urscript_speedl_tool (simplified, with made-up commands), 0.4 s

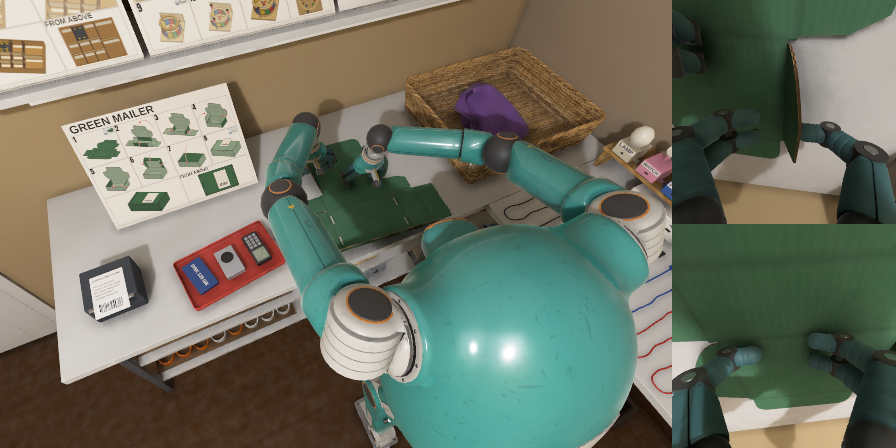R 91 932 798, -14 96 22, -93 -6 -36, 45, tips 0 -31 129, 12 31 130, -12 31 131. L -54 903 808, 5 97 23, -93 12 -33, 35, tips 0 21 126, 12 -31 130, -12 -31 130. Base. Camera 936, 1 83 56, 100 -2 0

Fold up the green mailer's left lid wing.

right: speedl(in_tool([0.000, 0.000, 0.000, 0.00, 0.00, 0.00]), a=5)
right: rq_move(153)
right: set_thumb([0.000, 0.000, 0.000])
right: set_index([0.000, 0.000, 0.000])
right: set_middle([0.000, 0.000, 0.000])
left: speedl(in_tool([-0.005, -0.041, -0.015, 0.19, 0.00, 0.01]), a=5)
left: rq_move(173)
left: set_thumb([0.000, 0.019, 0.008])
left: set_index([0.000, 0.000, 0.000])
left: set_middle([0.000, 0.000, 0.000])
set_base([0.000, 0.000, 0.000])
